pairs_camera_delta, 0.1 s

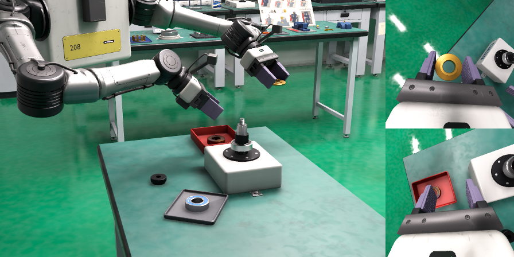R 56 -54 1346, 76 59 28, 10 32 -94, 64. L 232 -137 1408, 60 74 -31, -67 25 -70, 55. Base. Camera 521, -2 -95 -33

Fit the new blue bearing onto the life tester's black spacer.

R: position x=-10 y=+5 z=-51 rotation rx=+0.0 ry=+4.4 rz=+1.0 | L: position x=+0 y=+0 z=+0 grip=-10
